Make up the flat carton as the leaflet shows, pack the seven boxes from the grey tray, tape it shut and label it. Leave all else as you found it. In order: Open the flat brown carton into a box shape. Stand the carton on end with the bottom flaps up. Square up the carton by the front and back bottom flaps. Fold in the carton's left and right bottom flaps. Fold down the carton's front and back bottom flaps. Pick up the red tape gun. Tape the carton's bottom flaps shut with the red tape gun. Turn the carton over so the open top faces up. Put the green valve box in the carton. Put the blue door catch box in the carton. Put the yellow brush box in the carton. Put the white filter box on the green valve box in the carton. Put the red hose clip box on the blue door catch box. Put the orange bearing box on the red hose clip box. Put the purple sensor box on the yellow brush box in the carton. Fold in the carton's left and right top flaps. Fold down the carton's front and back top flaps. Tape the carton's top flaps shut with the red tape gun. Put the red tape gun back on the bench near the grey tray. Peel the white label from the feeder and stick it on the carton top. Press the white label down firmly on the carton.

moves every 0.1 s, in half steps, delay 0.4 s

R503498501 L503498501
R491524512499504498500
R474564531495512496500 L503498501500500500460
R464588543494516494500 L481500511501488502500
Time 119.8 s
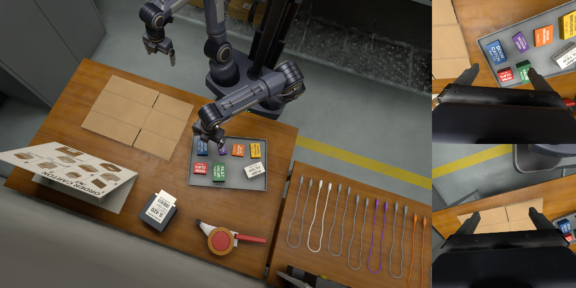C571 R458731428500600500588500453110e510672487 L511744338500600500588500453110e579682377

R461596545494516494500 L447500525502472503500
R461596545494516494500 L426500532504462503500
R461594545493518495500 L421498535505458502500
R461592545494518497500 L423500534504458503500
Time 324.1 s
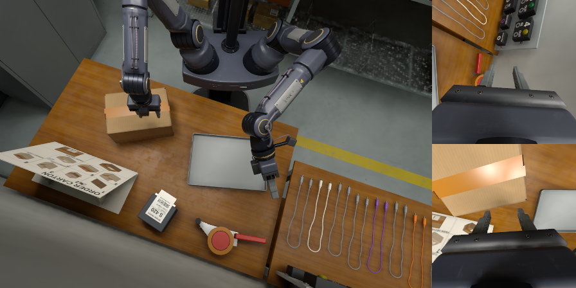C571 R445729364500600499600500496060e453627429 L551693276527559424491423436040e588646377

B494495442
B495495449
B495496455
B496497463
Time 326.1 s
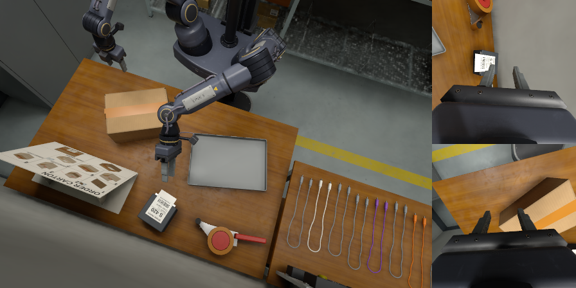C571 R413729414500600500591500457060e445627471 L476725291496559420467423445040e544656364

L503596501e478562480
L503554501
L503516501
L502498503
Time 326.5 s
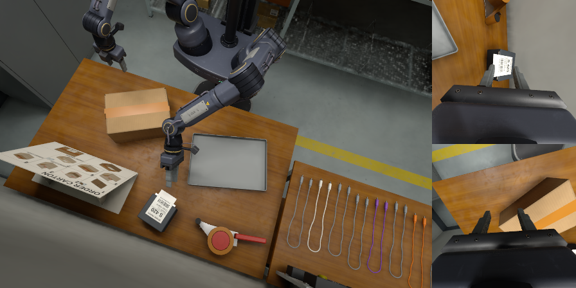C571 R413729414500600500591500457060e445626471 L476748291495559420466423445040e539665361

hold
hold
hold
hold
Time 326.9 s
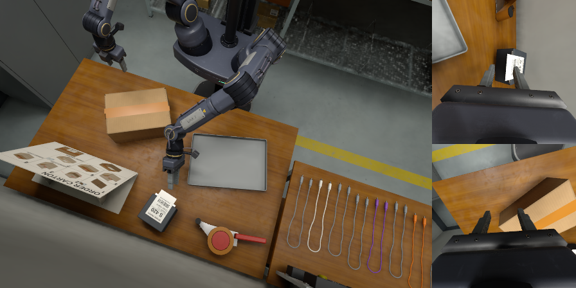C571 R413729414500600500591500457060e445626471 L476758291495559420466423445040e536673358

L502496499
hold
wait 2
L488510479
L476518456
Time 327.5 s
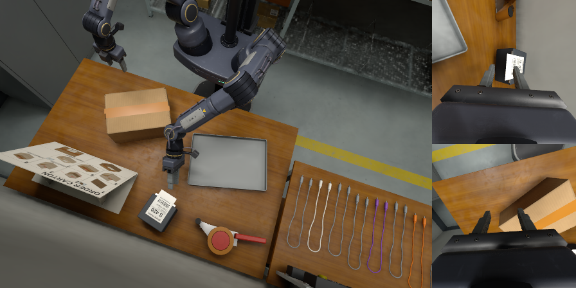C571 R413729414500600500591500457060e445626471 L476758291495559420466423445040e536673358

L474516450
L478504457
L484492472
L491484484500500500460
L497488495
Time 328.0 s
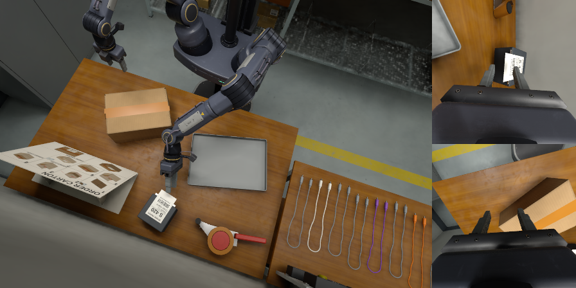C571 R413729414500600500590500457060e445626471 L473760286495560420466423445040e533678358

hold
L499496498
hold
hold
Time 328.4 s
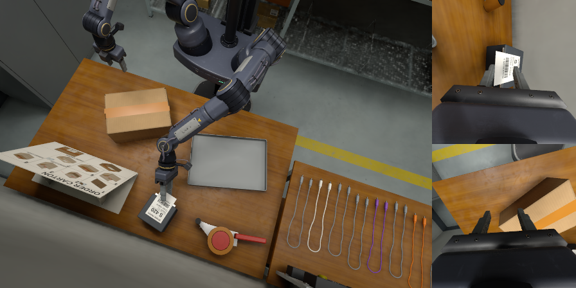C571 R413729414500600500591500457060e445626471 L469760279496560420466424445041e531683357

hold
hold
L505500504
L504490503
